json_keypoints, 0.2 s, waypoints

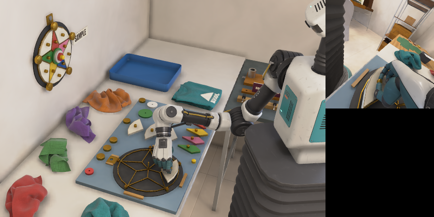R 385 -199 857, -18 14 -97, 28 96 9, 3, tips 18 34 106, 19 58 108, 6 46 63, -10 43 55, -22 42 50. Base. Camera 621 958 1938, -14 -82 -55, -99 13 5
{"arm": {"points": [405.9, -216.0, 973.9, 381.5, -210.0, 856.0, 387.8, -188.1, 858.1], "thumb": [17.8, 33.7, 106.1], "index": [18.8, 57.6, 108.2], "middle": [6.3, 45.6, 62.6], "ring": [-10.1, 43.5, 55.3], "little": [-22.0, 42.0, 50.4]}, "base": [0.0, 0.0, 0.000]}

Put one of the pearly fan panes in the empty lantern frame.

{"arm": {"points": [404.8, -216.8, 970.5, 381.1, -209.4, 852.6, 386.8, -190.3, 854.4], "thumb": [18.6, 39.9, 102.6], "index": [19.8, 47.6, 102.2], "middle": [6.3, 44.2, 63.5], "ring": [-10.4, 42.8, 55.5], "little": [-21.4, 41.5, 50.9]}, "base": [-0.1, -0.1, 0.000]}
